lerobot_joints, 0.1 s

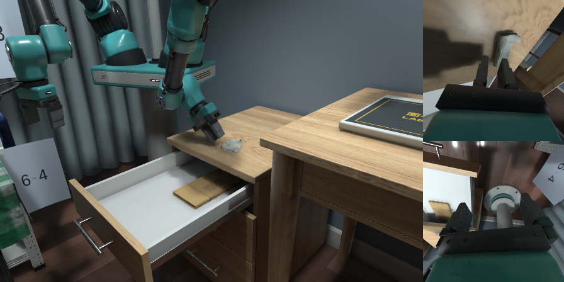R joints -24 60 107 -42 28 64, 585 20 751, 0 0 -100, 0 -100 0, 94. L joints 25 65 137 53 -69 109, 268 414 639, 3 60 -80, 4 80 60, 22. Camera 1087 784 1011, -83 -39 -40, -42 91 -3
{"right_j1.pos": -23.7, "right_j2.pos": 60.1, "right_j3.pos": 107.0, "right_j4.pos": -42.4, "right_j5.pos": 27.8, "right_j6.pos": 64.1, "right_grip.pos": 100, "left_j1.pos": 25.3, "left_j2.pos": 64.7, "left_j3.pos": 137.1, "left_j4.pos": 53.2, "left_j5.pos": -68.8, "left_j6.pos": 109.4, "left_grip.pos": 23}

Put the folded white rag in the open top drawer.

{"right_j1.pos": -23.7, "right_j2.pos": 60.1, "right_j3.pos": 107.0, "right_j4.pos": -42.4, "right_j5.pos": 27.7, "right_j6.pos": 64.0, "right_grip.pos": 100, "left_j1.pos": 29.0, "left_j2.pos": 57.5, "left_j3.pos": 137.9, "left_j4.pos": 49.2, "left_j5.pos": -55.5, "left_j6.pos": 104.5, "left_grip.pos": 36}
